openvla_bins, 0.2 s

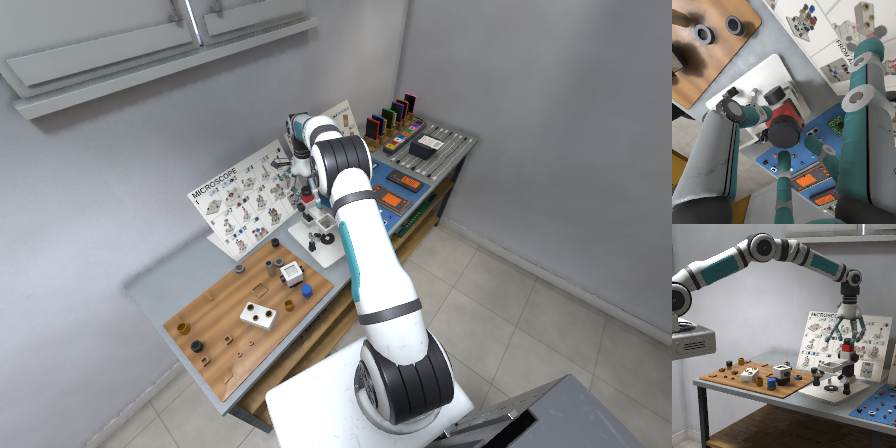R -108 -130 1038, 0 67 74, 71 -52 47, 55, tips 0 -36 147, 106 -34 136, 21 28 146, -20 29 147, -108 -35 133. Base. Camera 904, 0 -66 -75

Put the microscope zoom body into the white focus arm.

128 122 117 130 123 123 115 128 122 128 129 128 128 131 133 128 125 133 128 127 128 127 128 128 128
